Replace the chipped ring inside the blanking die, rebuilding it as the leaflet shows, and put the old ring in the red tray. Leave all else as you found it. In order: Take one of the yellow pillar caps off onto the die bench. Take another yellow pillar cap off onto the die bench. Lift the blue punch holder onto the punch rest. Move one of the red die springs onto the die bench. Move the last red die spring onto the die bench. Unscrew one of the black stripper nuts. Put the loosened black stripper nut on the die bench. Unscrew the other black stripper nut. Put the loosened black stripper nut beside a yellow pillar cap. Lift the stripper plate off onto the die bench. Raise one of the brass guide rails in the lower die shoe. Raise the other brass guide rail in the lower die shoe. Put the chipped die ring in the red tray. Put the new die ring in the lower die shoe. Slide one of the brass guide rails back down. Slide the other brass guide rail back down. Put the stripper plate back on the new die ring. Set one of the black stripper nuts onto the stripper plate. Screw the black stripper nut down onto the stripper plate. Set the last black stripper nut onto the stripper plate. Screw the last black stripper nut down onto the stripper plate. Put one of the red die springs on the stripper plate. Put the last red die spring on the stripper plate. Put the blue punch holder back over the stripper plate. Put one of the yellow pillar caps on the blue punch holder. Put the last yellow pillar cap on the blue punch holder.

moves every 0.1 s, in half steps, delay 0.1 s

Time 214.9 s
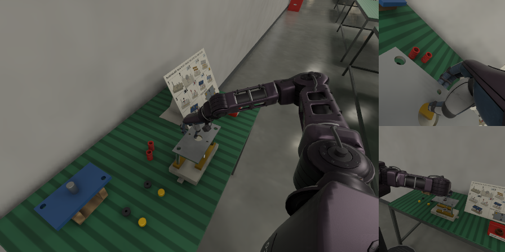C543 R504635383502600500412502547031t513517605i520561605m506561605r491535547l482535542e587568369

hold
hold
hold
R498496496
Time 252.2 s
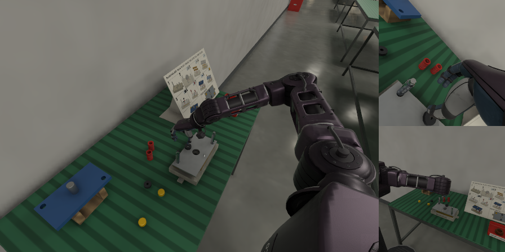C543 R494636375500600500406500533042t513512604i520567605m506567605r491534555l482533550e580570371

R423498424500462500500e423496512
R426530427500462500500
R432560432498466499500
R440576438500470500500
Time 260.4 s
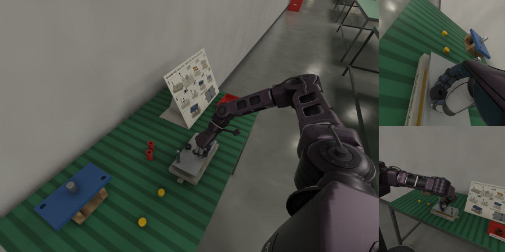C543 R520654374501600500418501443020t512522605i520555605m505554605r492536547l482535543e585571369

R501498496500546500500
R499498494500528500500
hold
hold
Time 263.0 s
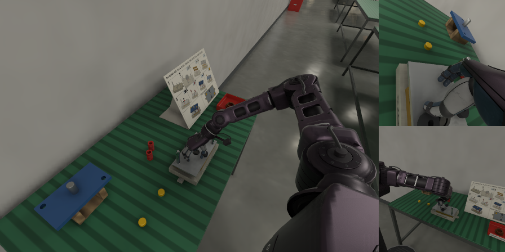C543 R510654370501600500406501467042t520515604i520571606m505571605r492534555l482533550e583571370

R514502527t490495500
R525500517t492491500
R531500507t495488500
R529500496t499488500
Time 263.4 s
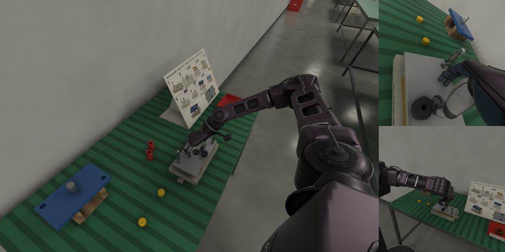C543 R512654375501600500406501466041t507517603i520571606m505571605r492534555l482533550e584571370

R525500485t502489500
R517500475t505491501
R508498471t506495501
R498498470t507499501
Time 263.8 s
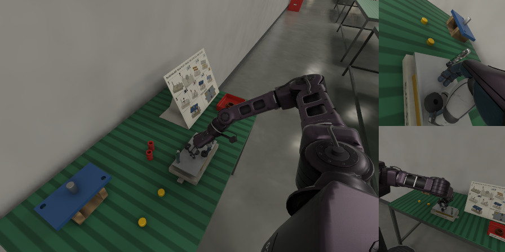C543 R517654372501600500406501466055t508503604i520571606m505571605r492534555l482533550e588570368

R487498474t505502501
R477500481t504504501
R472500490t502505500
R470500502t500508500
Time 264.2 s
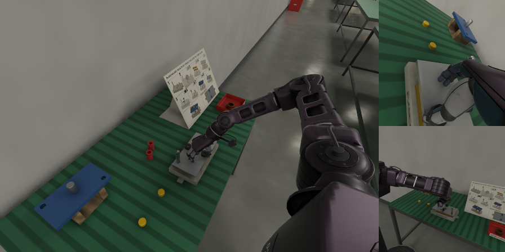C543 R514654368501600500406501466058t515500604i520571606m505571605r492534555l482533550e587570369

R473498511t497510500
R478498521t494510500
R486500530t492509500
R496500533t487505500
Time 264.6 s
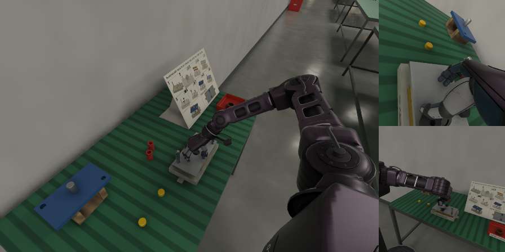C543 R510654369501600500406501467047t524511604i520571606m505571605r492534555l482533550e584571370

R512502530t485499500
R525502520t487493500
R531502510t491489500
R529500496t497487500
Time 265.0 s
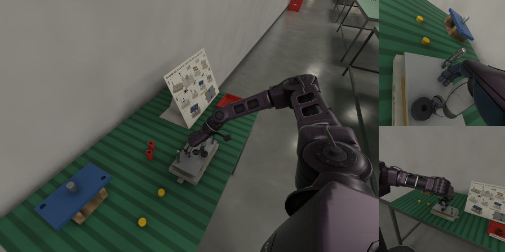C543 R512654375501600500406501466040t507518603i520571606m505571605r492534555l482533550e584571370

R525500485t501488501
R516498477t504493501
R508498471t506496501
R497498472t505499500
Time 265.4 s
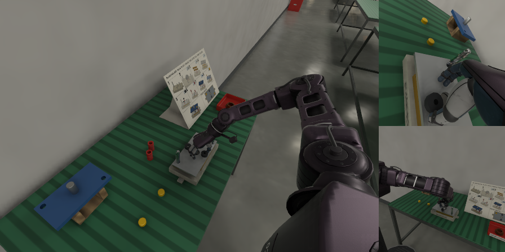C543 R517654372501600500406501466054t507503604i520571606m505571605r492534555l482533550e588570368

R486500473t506502500
R477500481t504504500
R472498490t503507501
R469498500t501508500
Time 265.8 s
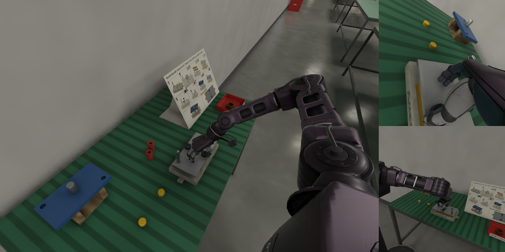C543 R515654368501600500406501466058t514500604i520571606m505571605r492534555l482533550e587570369

R470498512t499510500
R475498521t495511500
R486500530t492510500
R498500534t490506500
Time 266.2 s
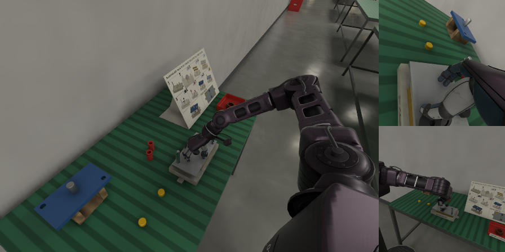C543 R510654369501600500406501467047t524511604i520571606m505571605r492534555l482533550e584571370

R512502530t488499501
R516502521t486493501
R514502511t488488501
Rt493486500
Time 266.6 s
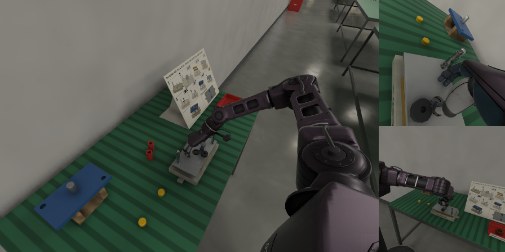C543 R511654374501600500406501466039t509519604i520571606m505571605r492534555l482533550e583571370

Rt499489500
Rt505496500
Rt507500500
hold
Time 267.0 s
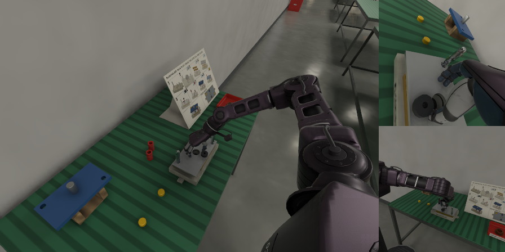C543 R512654375501600500406501466052t508506604i520571606m505571605r492534555l482533550e584571370

R505500497t505502500
R517500495t505502501
R523498490t506502501
R525498482
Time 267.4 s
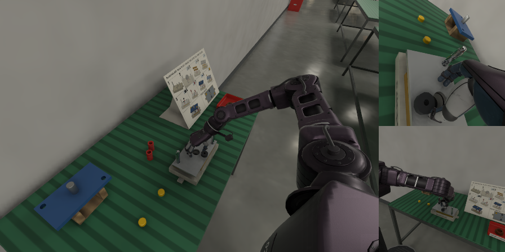C543 R513654375500600500406501466049t509509604i520571606m505571605r492534555l482533550e585571369

R519500474t507500500
R509500466t508501500
R497498466t508503500
R484498472t507505500
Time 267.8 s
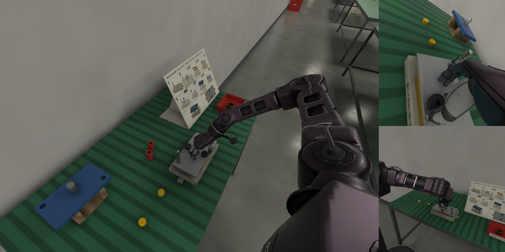C543 R517654371501600500406501466054t513504604i520571606m505571605r492534555l482533550e588570368

R477498481t504506500
R474500491t500505500
R473500501t498504500
R474500510t496503500
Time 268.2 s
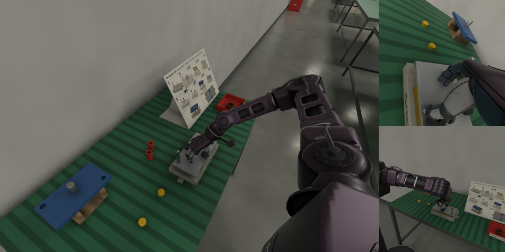C543 R513654368501600500406501466049t520509604i520571606m505571605r492534555l482533550e586571369

R481498520t494502500
R489500527t492500500
R500500531t490497500
R513502529t488493500
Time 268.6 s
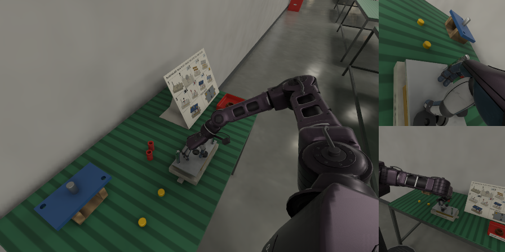C543 R509654371501600500406500466041t520517604i520571606m505571605r492534555l482533550e583572370

R525502520t488490500
R532502508t492487500
R533500494t497487500
R527498483t501491500
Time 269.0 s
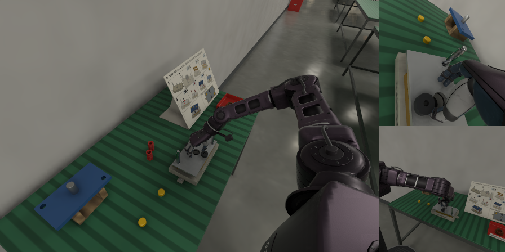C543 R514655375501600500406501466049t506508604i520571606m505571605r492534555l482533550e585571369

R516498477t504498501
R506500471500500500500t506503501
R497500472
R486500473t504506500
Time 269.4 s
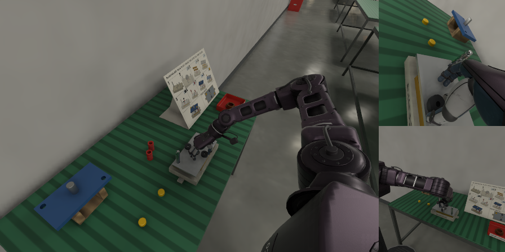C543 R517654371500600500406500466055t510503604i520571606m505571605r492534555l482533550e588570368

R477498481t503507500
R470498489t503509500
R469498500t500510500
R470498512t498510500
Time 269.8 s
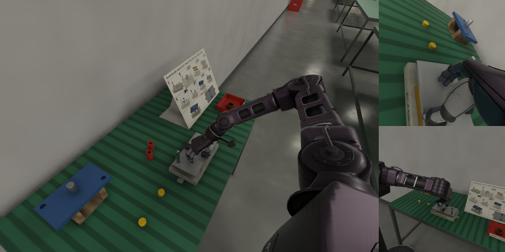C543 R514655368501600500406501466054t517504604i520571606m505571605r492534555l482533550e587571369

R477498522t495509500
R486500530t491506500
R499502533t489501500
R513502529t488496500
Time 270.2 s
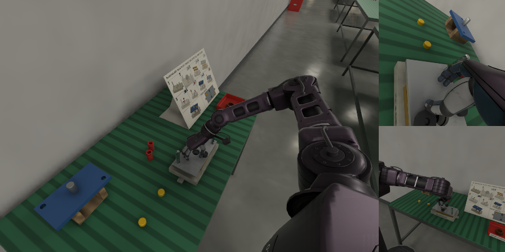C543 R510654371501600500406500467040t520518604i520571606m505571605r492534555l482533550e583572370

R522502520t486491500
R528502510t491487500
R531502497t496484500
R525500485t501487500
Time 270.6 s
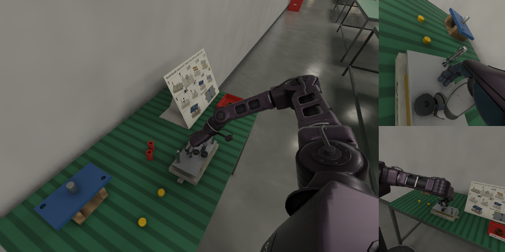C543 R514655375501600500406500466045t505513604i520571606m505571605r492534555l482533550e585571369

R525498485t506503501i499499500m500499500
R529500496t507516500i499495500m500495500r500500499l500500499
R526500506t506525497i499491499m500491498r500500498l500500498
R516500505t505526494i499489499m500489498r500500497
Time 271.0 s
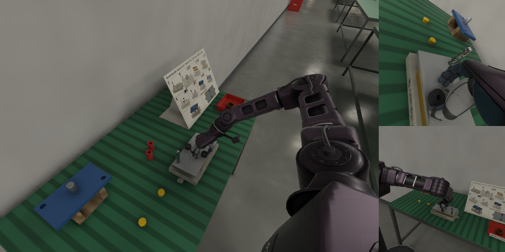C543 R519655373500600500406500466039t510516604i520568606m505568605r492533555l482533549e589570368

Rt503492501i501501500m500501501r500500501l500500501
Rt502486502
Rt502483501
Rt500494500
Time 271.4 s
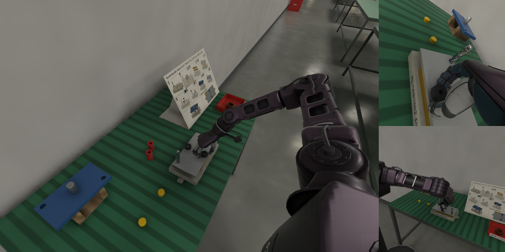C543 R521655374500600500406500466040t513513605i520566605m505566605r492533555l482533550e590569368

Rt499500500
Rt499503500
R498500499
Rt500501500
hold
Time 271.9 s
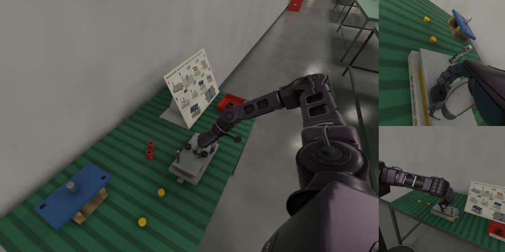C543 R521655374500600500406500466042t512512605i520567605m505567606r492533555l482533550e590569368

hold
R498498499500488500500t500503500i499498500m500498499
R498498499500476500500t501511499i499495500m500494499r500501499l500500499
R498498499500468500500t500504500i500498500m500497500r500501500l501500500
R498500499500466500500t501512498i500493499m500493499r500500499l500500499
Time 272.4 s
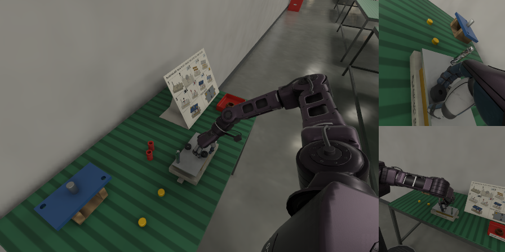C543 R521655374500600500409500459036t513515604i520565605m505564605r492534555l482533550e589570368

R497500497500466500500t500496500i501500500m500501500r500500501l500500501
R498500499500466500500i500501500
R500500497500466500500t499493501
R500500497500466500500t499497500
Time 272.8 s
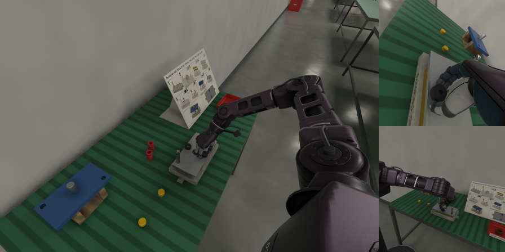C543 R521655374500600500420500439032t513518604i520562605m505562605r492534555l482533550e585571369

R500500497500468500500
R498500499500472500500
R498498499501482498500
hold
